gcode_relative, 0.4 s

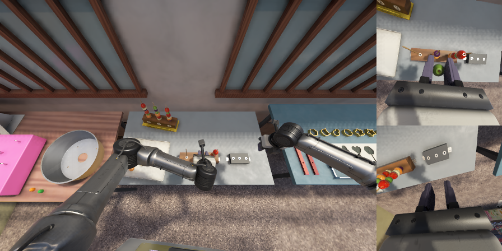R 436 -355 318, 0 0 -100, 0 -100 0, 24. L 369 -51 306, 63 1 -78, 2 -100 0, 25. Base. Head 6 64. Camera 221 6 940, 43 4 -90, 10 -99 0

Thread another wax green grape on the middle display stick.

T2 G91 G1 X33.1 Y1.0 Z-0.7 A0.0 B0.0 C0.0 S19.9
